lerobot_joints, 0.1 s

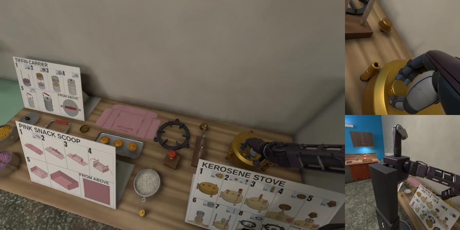R joints 71 72 -127 97 -9 -17 104, 405 -357 103, 0 1 -100, 99 13 0, 21, tips 12 22 104, 20 56 105, 5 56 105, -8 33 50, -18 33 45. Torso joints 861. Base. Camera 125 -11 756, 62 -5 -78, -8 -100 0
{"j1.pos": 70.8, "j2.pos": 71.6, "j3.pos": -127.4, "j4.pos": 96.6, "j5.pos": -9.4, "j6.pos": -17.2, "j7.pos": 104.2, "grip.pos": 26, "thumb_x.pos": 12.1, "thumb_y.pos": 21.9, "thumb_z.pos": 104.4, "index_x.pos": 20.1, "index_y.pos": 55.8, "index_z.pos": 104.9, "middle_x.pos": 5.2, "middle_y.pos": 55.7, "middle_z.pos": 105.2, "ring_x.pos": -7.8, "ring_y.pos": 33.4, "ring_z.pos": 49.9, "little_x.pos": -17.5, "little_y.pos": 32.8, "little_z.pos": 45.3, "t1.pos": 861.4, "forward.pos": 0.0, "left.pos": 0.0, "turn_left.pos": 0.0}

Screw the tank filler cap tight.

{"j1.pos": 69.2, "j2.pos": 71.4, "j3.pos": -125.5, "j4.pos": 99.0, "j5.pos": -4.3, "j6.pos": -24.8, "j7.pos": 104.7, "grip.pos": 29, "thumb_x.pos": 13.1, "thumb_y.pos": 19.9, "thumb_z.pos": 104.4, "index_x.pos": 20.1, "index_y.pos": 58.8, "index_z.pos": 104.9, "middle_x.pos": 4.2, "middle_y.pos": 58.7, "middle_z.pos": 105.2, "ring_x.pos": -7.8, "ring_y.pos": 33.4, "ring_z.pos": 51.1, "little_x.pos": -17.5, "little_y.pos": 32.8, "little_z.pos": 46.4, "t1.pos": 861.6, "forward.pos": 0.0, "left.pos": -0.2, "turn_left.pos": 0.0}
